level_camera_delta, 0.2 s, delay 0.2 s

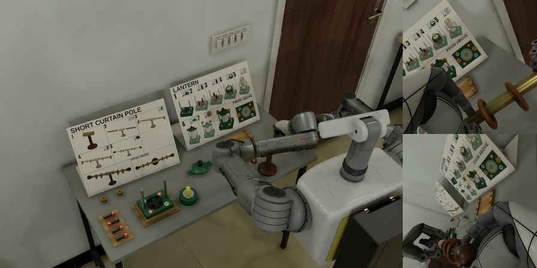R 499 1313 1438, -51 -11 -85, -83 30 46, 33, tips 14 23 134, 26 71 136, 7 73 135, -12 47 60. L 366 1307 1349, 0 100 0, 53 0 -85, 4, tips 16 -36 134, 17 -64 135, 7 -49 68, -11 -47 60. Base. Camera 1441, 1 68 73, 100 -1 0

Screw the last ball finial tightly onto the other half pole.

R500504499413499443485t501517496i498491498m500492497r500500500 L498500500500500500496t508467485i506532485m500500500r500501500 B500500500
